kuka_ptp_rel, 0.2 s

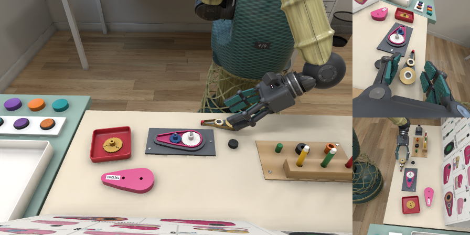R joints 144 -3 33 111 118 82 152, 645 -112 847, 10 -79 -61, -99 -13 1, 59. Torso joints 395. Camera 1164 -184 1311, -71 -12 -69, -17 99 -1

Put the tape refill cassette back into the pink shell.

PTP_REL {A1 -0.49, A2 -0.23, A3 -0.21, A4 0.21, A5 -0.24, A6 -0.49, A7 0.65}
